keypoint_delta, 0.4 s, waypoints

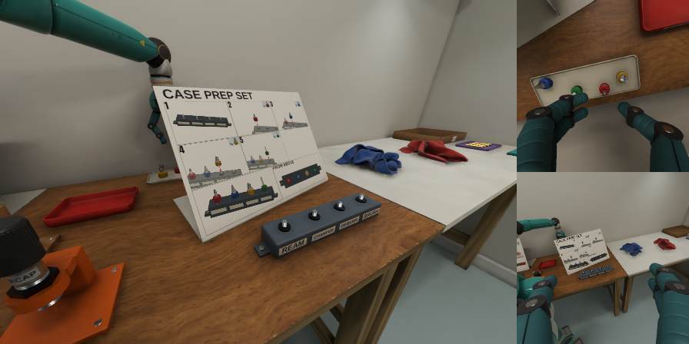R 298 -191 -126, -19 35 92, 98 3 19, 126, tips 0 -75 146, 12 74 147, -12 74 147. L -279 115 563, 0 100 2, -98 1 -18, 42, tips 0 30 145, 12 -29 146, -12 -29 146. Head 41 22. Camera 239, 0 38 92, 100 0 0

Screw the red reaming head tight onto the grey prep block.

R500500500500500499500500500 L494600507495500496503501499t500500500i500500500m500500500
